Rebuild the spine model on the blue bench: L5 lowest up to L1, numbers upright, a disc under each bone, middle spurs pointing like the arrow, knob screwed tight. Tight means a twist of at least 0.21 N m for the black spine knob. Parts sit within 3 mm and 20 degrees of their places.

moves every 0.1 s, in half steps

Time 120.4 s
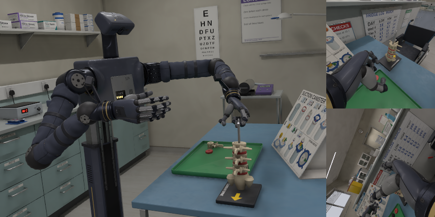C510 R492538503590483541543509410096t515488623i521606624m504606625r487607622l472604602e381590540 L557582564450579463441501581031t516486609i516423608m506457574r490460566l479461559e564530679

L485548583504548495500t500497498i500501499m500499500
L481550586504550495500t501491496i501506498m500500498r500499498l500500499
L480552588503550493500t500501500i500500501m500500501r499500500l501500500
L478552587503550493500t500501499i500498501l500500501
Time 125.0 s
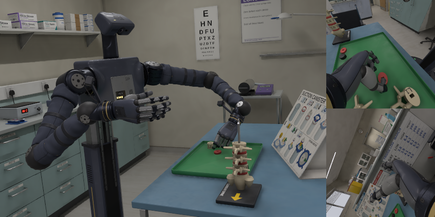C510 R492538503590483541543509410096t515488623i521606624m504606625r487607622l472604602e382590540 L551618622456587522544500590035t515487610i515419611m506456574r490460566l478461560e559548699

L508536521500504500500e499506497
L505538509t501496496i501504496
L502528501t502488496i502512496
L498518499
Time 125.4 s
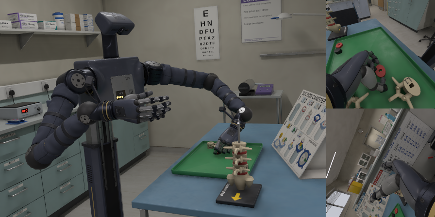C510 R492538503590483541543509410096t515488623i521606624m504606625r487607622l472604602e381590540 L552625625457587522545500589031t516485609i516421609m506456574r490460566l478461560e558550698

L500508500t501492499i500506499
L499506502t499499499i500503498r500500499l501500499
Lt499496499i500506498m500500497r500500497l501500497
Lt499494498i501509497
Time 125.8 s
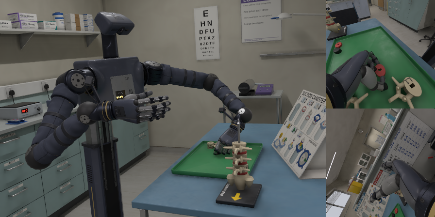C510 R492538503590483541543509410096t515488623i521606624m504606625r487607622l472604602e381590540 L552626624457587522545500589026t517482607i516426607m506456574r490460565l479461559e558551698

Li501508498m500500497r500500497l501500497
Lt499492498i501509498m500500497r500500497l501500498
Lm500500497l501500498
Lm500500497r500500497l500500498
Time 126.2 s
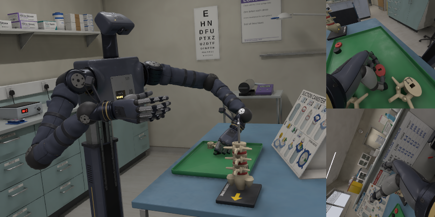C510 R492538503590483541543509410096t515488623i521606624m504606625r487607622l472604602e381590540 L552626624457587522546500589025t517481607i516426607m506456569r490460561l479460555e558551698

hold
L502496501m500500497r500499497l500500498
L502486501
L500468500m500500497r500499498l500499498
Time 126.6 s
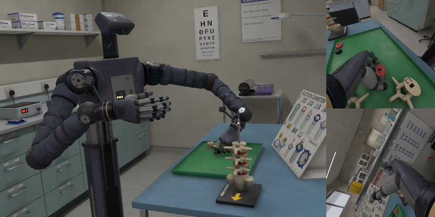C510 R493538503590483541543509410096t515488623i521606624m504606625r487607622l472604602e381590540 L552624624457587522546500589025t516481607i516426608m506456566r490460558l479460553e558550699

L498452499
L500442496500498500500m500499498r500499498
L501438487500494500500
L504436467499484502500m500499499r500499499l500499499
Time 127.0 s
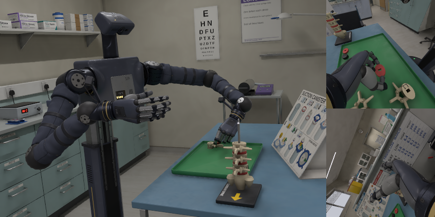C510 R492538503590483541543509410096t515488623i521606624m504606625r487607622l472604602e382590540 L552612622456588521542500591026t516481607i516426608m506455563r490459556l478459552e558546702

L508436444499474502500e507476494
L510436425500466500500r499498499
L509436412500460500500
L509436407500456500500
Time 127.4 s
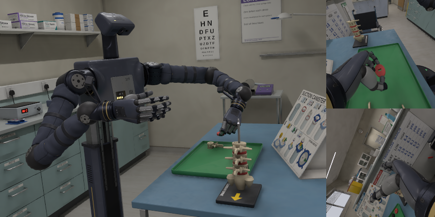C510 R492538503590483541543509410096t515488623i521606624m504606625r487607622l472604602e382590540 L554598605452587509517500598026t516481607i516426608m506455563r490457556l478458551e560542699

L511436408500456500500
L511436408500456500500
L509436407498456499500
L509436407498456499500e512464455
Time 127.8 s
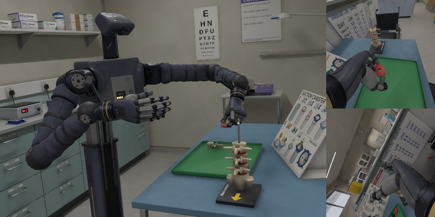C510 R493538503590483541543509410096t515488623i521606624m504606625r487607622l472604602e382590540 L556584585452587493485500599026t516481607i516426608m506455563r490457556l478458551e562537691

L508436409500456500500e511456452
L508436409500456500500e508454442
L506438408500456500500e505452434
L507440407500456500500e501446430
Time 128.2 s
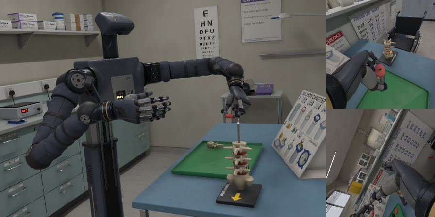C510 R493538503590483541543509410096t515488623i521606624m504606625r487607622l472604602e382590540 L558571564456587478455499589026t516481607i516426608m506455563r490457556l478458551e564528679

L509444407498456499500
L508456405498456499500
L509468403500456500500
L509480401500456500500
